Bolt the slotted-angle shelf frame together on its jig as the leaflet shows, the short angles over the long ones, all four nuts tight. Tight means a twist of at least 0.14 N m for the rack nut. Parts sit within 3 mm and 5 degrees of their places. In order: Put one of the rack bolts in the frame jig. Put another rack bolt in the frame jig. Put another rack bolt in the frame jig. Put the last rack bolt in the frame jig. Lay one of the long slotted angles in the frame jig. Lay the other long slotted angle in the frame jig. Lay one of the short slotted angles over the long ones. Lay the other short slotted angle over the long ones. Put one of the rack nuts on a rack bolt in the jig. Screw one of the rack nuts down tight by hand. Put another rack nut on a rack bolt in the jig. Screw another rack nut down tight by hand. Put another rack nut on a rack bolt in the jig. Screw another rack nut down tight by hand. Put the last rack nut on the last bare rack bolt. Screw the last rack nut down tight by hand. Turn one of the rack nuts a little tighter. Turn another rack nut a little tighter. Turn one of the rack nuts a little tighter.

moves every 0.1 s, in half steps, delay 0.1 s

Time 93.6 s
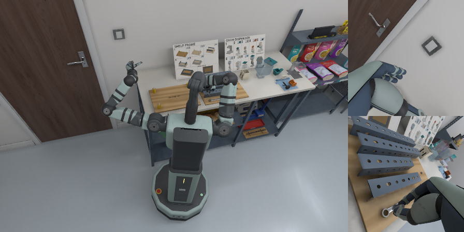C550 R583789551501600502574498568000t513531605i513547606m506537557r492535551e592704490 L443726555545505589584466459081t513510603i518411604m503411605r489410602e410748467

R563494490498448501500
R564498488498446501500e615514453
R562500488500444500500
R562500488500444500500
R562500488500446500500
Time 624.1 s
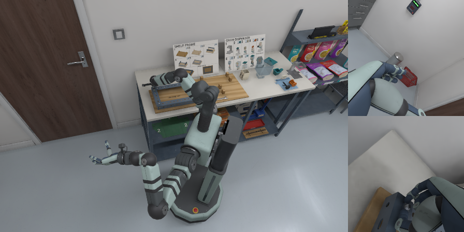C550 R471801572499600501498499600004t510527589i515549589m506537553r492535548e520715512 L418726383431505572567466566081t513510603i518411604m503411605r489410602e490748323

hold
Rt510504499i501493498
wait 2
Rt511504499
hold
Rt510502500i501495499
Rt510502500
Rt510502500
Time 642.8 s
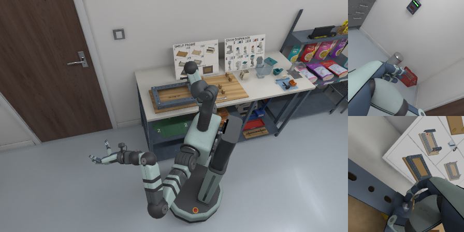C550 R544801591500600499500501600009t520523588i517552589m505538552r492536547e536705517 L417726383431505572566466567081t513510603i518411604m503411605r489410602e490748322

R504494499501472502500t497501501i499502501m500499505r500499504
R503498500501468502500t496500502i498503502m500498506
R503500500500472500500m500499506r500499505
R501500502500478500500m500500505r500499504
Ri499501501r500499504
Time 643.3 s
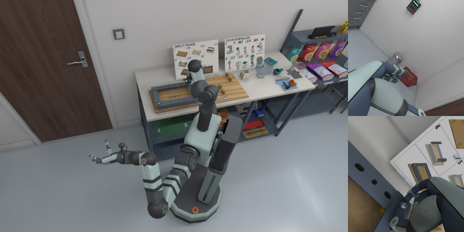C550 R545800591501600500476500597009t516524590i515554591m505536559r492534552e544703520 L417726383431505572567466567081t513510603i518411604m503411605r489410602e490748322

Rt499500500m500500502
hold
Rm500500501
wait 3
R502500499
R499500498498502501500
R499502498
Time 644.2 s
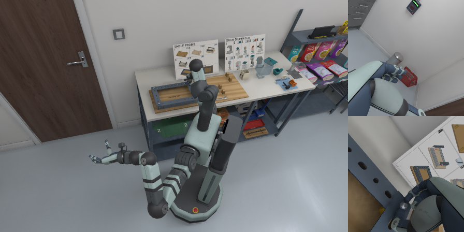C550 R545800591500600500473500596010t515524590i514555592m505536562r492534555e544703520 L417726383431505572567466567081t513510603i518411604m503411605r489410602e490748322

R502504499
R503504500
R503506500
hold
Ri500501501
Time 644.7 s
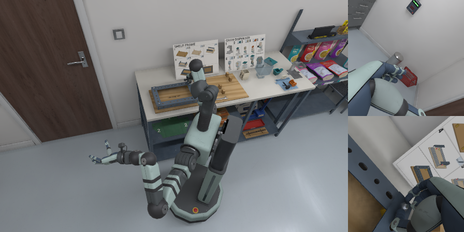C550 R544800592500600500474500597009t515524590i515555591m505536562r492534555e544704521 L417726383431505572567466567081t513510603i518411604m503411605r489410602e490748322

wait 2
R504504499500510500500
R504504499500518500500
R504502499500520500500i499502501
R504502499500518500500i499502502
hold
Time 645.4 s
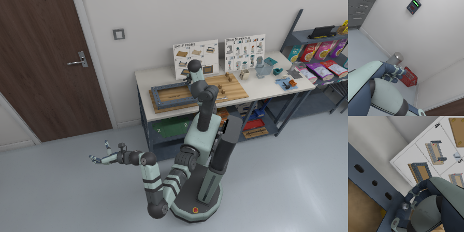C550 R544800591500600500484500599009t515524590i515555591m505536562r492534555e541704519 L417726383431505572566466567081t513510603i518411604m503411605r489410602e490748322

Ri499502502
hold
hold
R503508500
R503512500
R504516499i499503502
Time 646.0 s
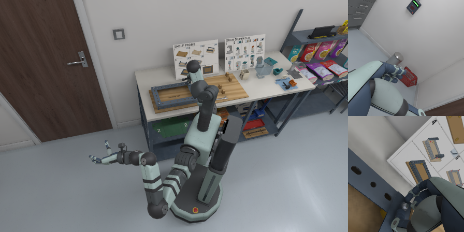C550 R544800591500600501488499599009t515524590i515555591m505536562r492534555e540704518 L417726383431505572567466567081t513510603i518411604m503411605r489410602e490748322

R504516499
R504518499t500499501
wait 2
Rt500501501i500501502
R504520499496502498500t500504501i500497502
R504524499493502498500
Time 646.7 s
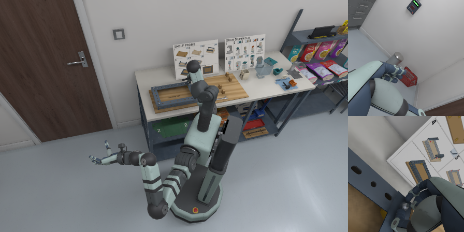C550 R544801591499600501488499599009t515524589i515555590m505536562r492534555e540704519 L417726383431505572566466566081t513510603i518411604m503411605r489410602e490748322

R504526499i500497501
R504528499t500498501i500497502
Ri500497502
hold
R505530496i500498502
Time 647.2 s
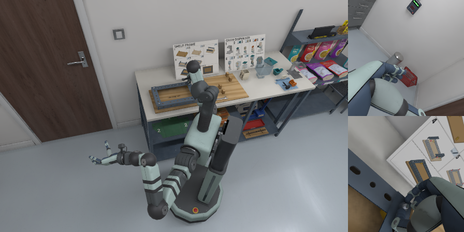C550 R544801592500600501489499599007t515524589i515551590m505536562r492534555e540705520 L417726383431505572567466566081t513510603i518411604m503411605r489410602e490748322

Ri500498502
Ri500498502
hold
R503528495496504498500
R503528495496508498500i500498503
R505528496494510500500
R505530496494510500500i500498503
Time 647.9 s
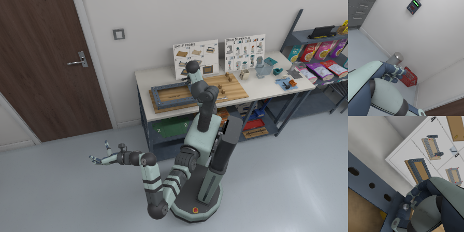C550 R545801592500600500493500600006t514524589i516548589m505536562r492534555e538705519 L417726383431505572567466566081t513510603i518411604m503411605r489410602e490748322

Ri499503502
Rt501506499i500497499m500500499r500500499
Rt502512496i501491496m500500497r500500497
Rt503516494i503487494
Ri503486494m500500497
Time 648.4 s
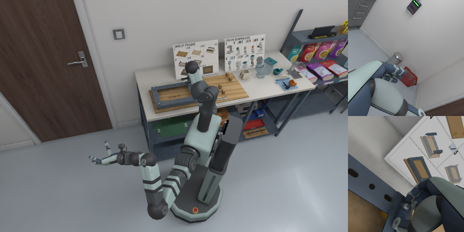C550 R544801592500600500495500600005t513526589i516549589m505537560r492534554e538705519 L417726382431505572566466566081t513510603i518411604m503411605r489410602e490748322

R504528499496506498500m500500497r500500498
R506530498496510498500r500500498
R506530498496510498500
R506528498494510500500m500500497r500500498
hold
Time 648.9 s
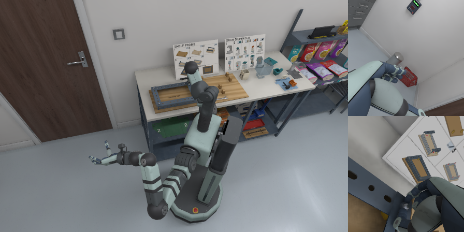C550 R544801591500600501500499600004t513526589i516549589m505537557r492534551e536706518 L417726382431505572566466566081t513510603i518411604m503411605r489410602e490748322

R506528498496504498500
Rm500500498r500501498
hold
Rt511514494m500501499
Rt510508497i502491497
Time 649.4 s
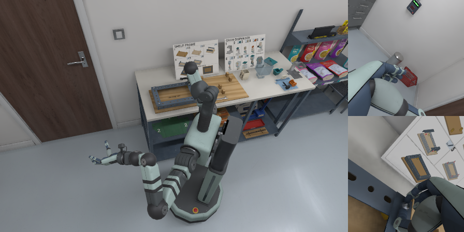C550 R544801592500600500502500600004t513526589i516549589m505537553r492535548e536706518 L417726383431505572566466566081t513510603i518411604m503411605r489410602e490748323

hold
Rt510508497
Rt509508497
R499528498t509508497
Rt509504498
Rt509505498
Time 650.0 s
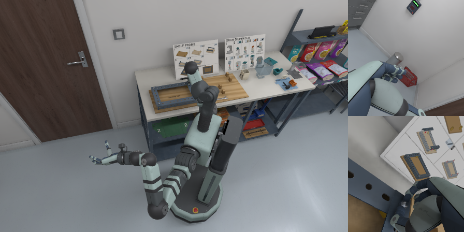C550 R545801591501600500502500600005t518526589i518549589m505538553r492535548e536706518 L418726383431505572567466566081t513510603i518411604m503411605r489410602e490748323

hold
Rt506505498
hold
hold
R498510501497500500500t503503499i500496499
R499516498t501500500i500499500
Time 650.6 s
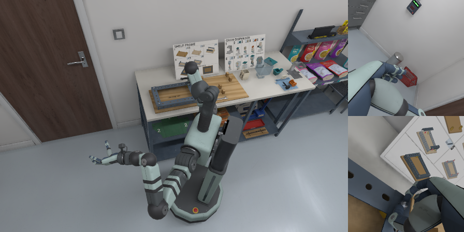C550 R545801591500600500502500600005t522526588i518549589m505538553r492535548e536706518 L418726383431505572567466566081t513510603i518411604m503411605r489410602e490748322

R499514498497502500500t498499500i500501500
R500508494t497498501i500503501
R502506496t498497501i500503501
R503504497t499497501i500503501
R502502499t499497501
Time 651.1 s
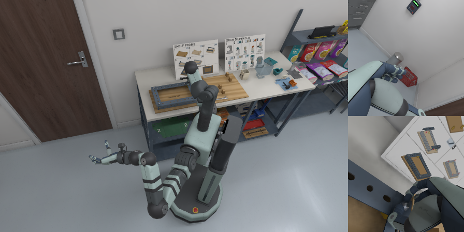C550 R545801591500600499503501600005t522525587i518549588m505538553r492535548e536705517 L417726383431505572566466567081t513510603i518411604m503411605r489410602e490748322

Rt499497502i500503502
R502500499
R502498499t500498501i500503502
hold
hold
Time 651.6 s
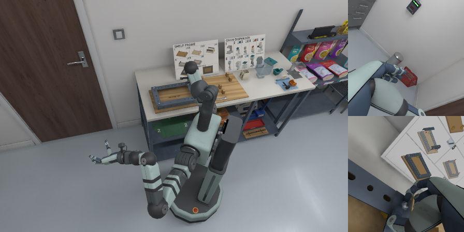C550 R545801591500600498503502600010t521522589i518552590m505538553r492535548e536705517 L417726383431505572566466567081t513510603i518411604m503411605r489410602e490748322

Rt500502500
hold
Rt500502499i501500500
hold
R503502500i500499500
R504502502
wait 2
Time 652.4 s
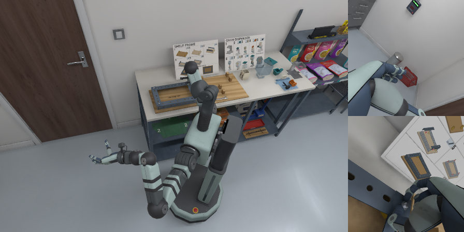C550 R545801591500600499503501600008t521524588i518551589m505538553r492535548e536705517 L417726383431505572566466567081t513510603i518411604m503411605r489410602e490748322

hold
R502496499502494499500
R500494500503486500500
R500494500503484500500t499500501i499502500m500500502r500500502
R503498500501486502500t496499502i498503501m500499505r500499504
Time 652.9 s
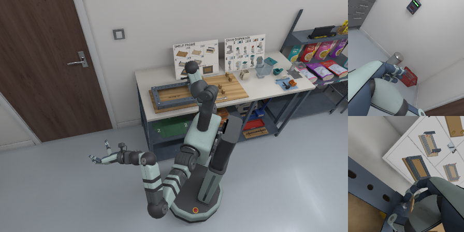C550 R545800591500600500497500600008t521524588i518551590m505538553r492535548e537704517 L417726383431505572566466567081t513510603i518411604m503411605r489410602e490748322

Rt495499502m500500505r500499505
Rt495499501i498502501m500500505r500499505
R500498500t497499501m500500504
Ri499501501m500499504r500500502
hold
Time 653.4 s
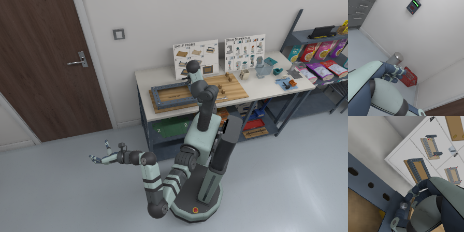C550 R545800591500600500492500600010t515523590i515555591m505537560r492533554e539704517 L417726383431505572566466567081t513510603i518411604m503411605r489410602e490748322

Rt499500500r500500501
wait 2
R500502500
R500504500
R503504500
R503504500
R503506500
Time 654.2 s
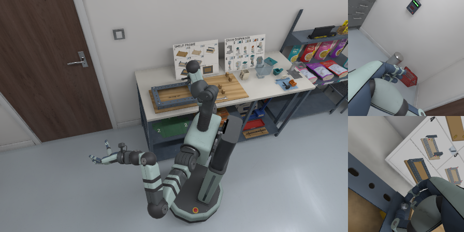C550 R545800592500600500492500600010t514523590i515555591m505536562r492533555e539704518 L417726383431505572567466567081t513510603i518411604m503411605r489410602e490748322

Ri499501501
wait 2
R502508499i499502501
R502514499
R503516500i499502502
R503518500t500499501
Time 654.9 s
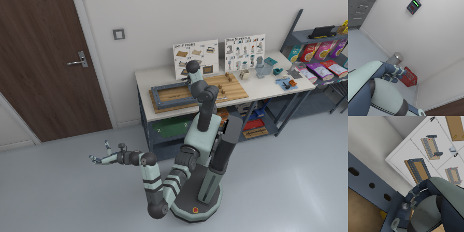C550 R545801592500600501492499600009t514524590i515555590m505536562r492533555e539704518 L417726383431505572567466566081t513510603i518411604m503411605r489410602e490748322

hold
Ri499502503
Rt501499502i499503503
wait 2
R502520499t501502501i500499502
R502524499t500504501i500497502
R503526497i500496501
R503526497t500499501
R504528499i500497501
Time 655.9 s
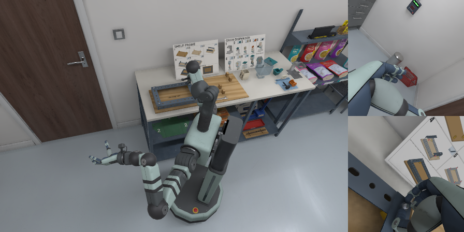C550 R544801592500600502492498600007t514525589i515552590m505536562r492533555e539705519 L417726383431505572566466566081t513510603i518411604m503411605r489410602e490748322

Ri500497502
R503528497
R503530497i500497502
hold
Ri500498502
Ri500498502
hold
Ri500498502
Ri500498502
hold
Ri499501502
Rt501505499i501497499m500500499r500501499
Rt502512497i502491496m500500497r500500498
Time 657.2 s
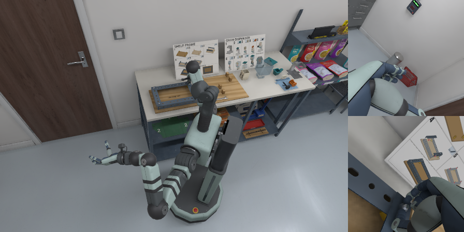C550 R544801592500600502492498600005t514524589i516547590m505536562r492533555e539705519 L417726383431505572567466566081t513510603i518411604m503411605r489410602e490748322

Rt502516494i502487493r500500497
R502528499m500500497
Rm500500497r500500498
Ri500486493r500500498
R503530500
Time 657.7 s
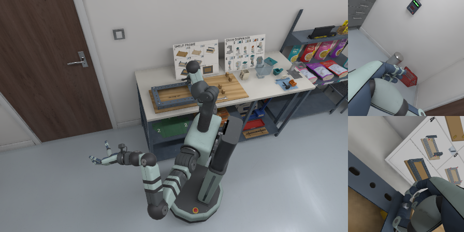C550 R544801592500600502492498600003t514527588i518548589m506536558r492534552e539705519 L417726382431505572567466566081t513510603i518411604m503411605r489410602e490748323

R503530500496500498500m500500497r500500498
hold
Rr500500498
Rm500501498r500501498
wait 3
R504528499m500501499r500501499
hold
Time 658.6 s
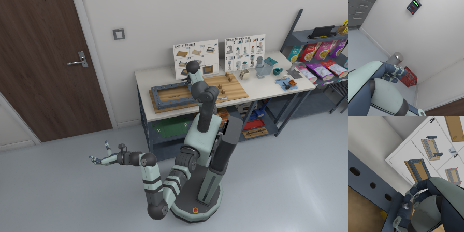C550 R544801592499600502491498600004t514527589i517548590m506537553r492535548e539705519 L417726382431505572567466566081t513510603i518411604m503411605r489410602e490748323

R504530499494506500500
R504530499493518498500
R504530499492526497500
R506528500490528498500
R506530500492528499500
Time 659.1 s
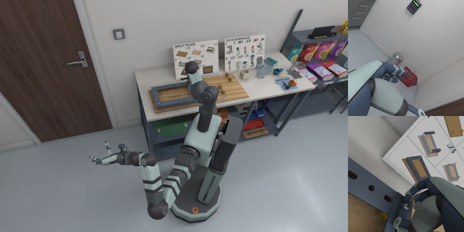C550 R544801592500600501501499600004t512527589i517548590m505538553r492535547e536705518 L417726382431505572566466566081t513510603i518411604m503411605r489410602e490748323

R506530500492530499500
R507530499492524499500
hold
R507530499
hold
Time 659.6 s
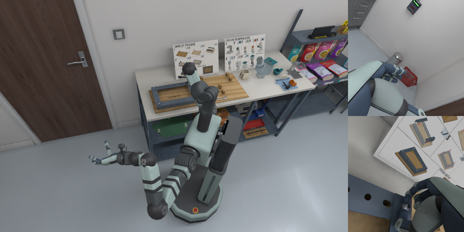C550 R544801592498600498520502598004t510526589i517548589m505538553r492535547e533707517 L417726382431505572566466566081t513510603i518411604m503411605r489410602e490748323

hold
R507530499495504497500
R507530499495508497500
R509530498494510500500
R509530498494510500500
hold
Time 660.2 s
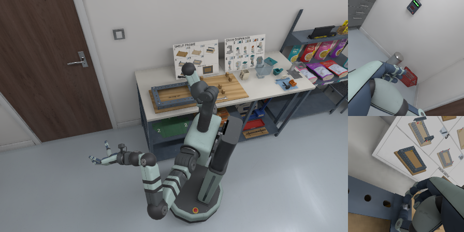C550 R544801591498600498523502597004t510527589i517548589m505538553r492535547e533707516 L417726382431505572566466566081t513510603i518411604m503411605r489410602e490748323

hold
Rt511514493r499501499
Rt510508497i500491496
hold
Rt510508497
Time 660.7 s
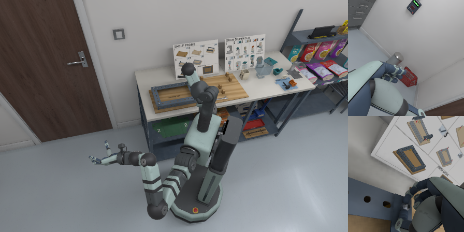C550 R544801592498600498524502597004t510526589i517548589m505538553r491536547e532707516 L417726382431505572566466566081t513510603i518411604m503411605r489410602e490748323

hold
hold
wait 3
R510528497494508500500
R510530497494512500500
R510530497496514498500
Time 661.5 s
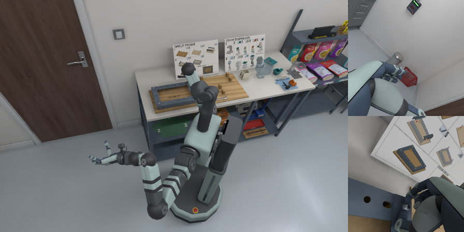C550 R544801592498600498525503597005t510526589i516548589m505538553r491536546e532707516 L417726383431505572566466566081t513510603i518411604m503411605r489410602e490748323

R510530497496516498500
R510530497494514500500
hold
hold
R510530497496504498500
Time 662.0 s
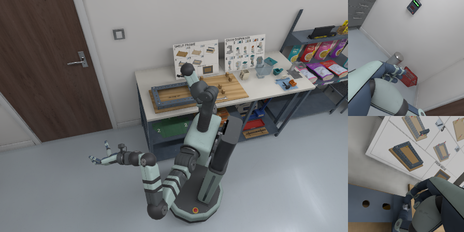C550 R544801592498600498533503594005t510526589i516548589m505538553r491536546e531708516 L417726383431505572566466566081t513510603i518411604m503411605r489410602e490748323

R510530497496508498500
R510530497496512498500
R510530497494516500500
R509530495494516500500
hold
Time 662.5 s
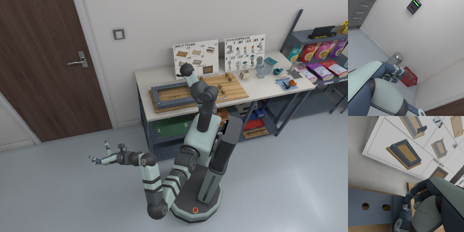C550 R544801592498600498539503592005t510526589i516548589m505538553r491536546e530708516 L417726383431505572566466566081t513510603i518411604m503411605r489410602e490748323

hold
hold
R509528495496508498500
R509530495496514498500
R509530495494518500500
R509530495494520500500
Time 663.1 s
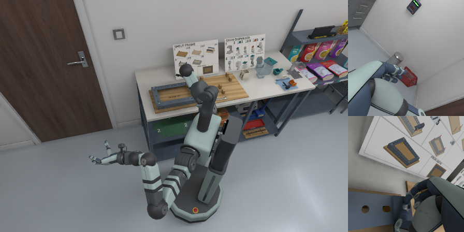C550 R544801592498600498544502590005t510526589i516548589m505538553r491536546e529709515 L417726383431505572566466566081t513510603i518411604m503411605r489410602e490748323

R510530494494516500500
R510530494496510498500
Rt512508497
R503502503500500500500
Rt510505499i500494498
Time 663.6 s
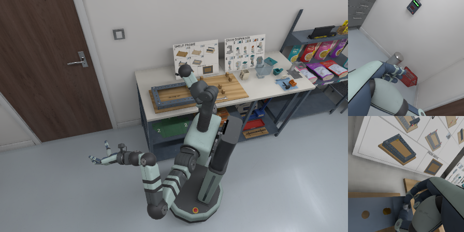C550 R544801592498600499552502586005t510526589i517548589m505538553r491536546e528709515 L417726383431505572566466566081t513510603i518411604m503411605r489410602e490748322

Rt508503498
Rt505497501i500500499
Rt503496501
Rt496499502i499504503m500499505r500498504
Rt489495503i498511504m500498510r501497509
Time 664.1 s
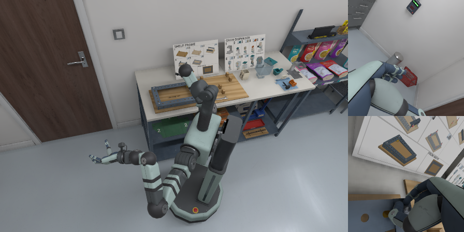C550 R544801592498600498551503586000t525529588i516545588m506538553r491536546e528709515 L417726383431505572566466567081t513510603i518411604m503411605r489410602e490748322

Rt488493503i498514504r501498508
Rt490492503i498514504
Rt492494501i498511502r500500502
R504506502
Rt500500499i499502501
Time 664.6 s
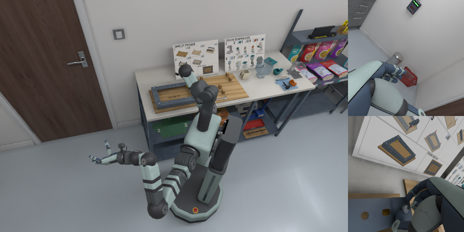C550 R544800592498600499551502586012t511522591i514557591m506536562r492534555e528709514 L417726383431505572566466566081t513510603i518411604m503411605r489410602e490748322

Rt504507498i501494499m500500498r500500499
Rt505514495i502487496m500500497r500500498
R503504500t505518492i503483492r500500497
R503500500t503515494i502488495m500500497
R504498505t502498500i499506503m500500502r500500502
